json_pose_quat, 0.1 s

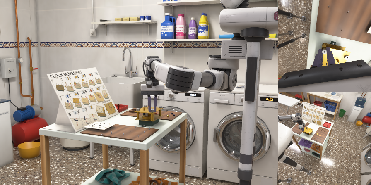R 560 50 83, 0 0 -100, 91 40 0, 14. Base. Camera 53 1456 403, 37 -91 -16, -93 -38 0
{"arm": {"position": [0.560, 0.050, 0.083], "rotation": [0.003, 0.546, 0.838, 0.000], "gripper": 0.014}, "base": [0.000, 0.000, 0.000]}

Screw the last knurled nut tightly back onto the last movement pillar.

{"arm": {"position": [0.559, 0.049, 0.082], "rotation": [0.003, 0.747, 0.665, 0.000], "gripper": 0.000}}
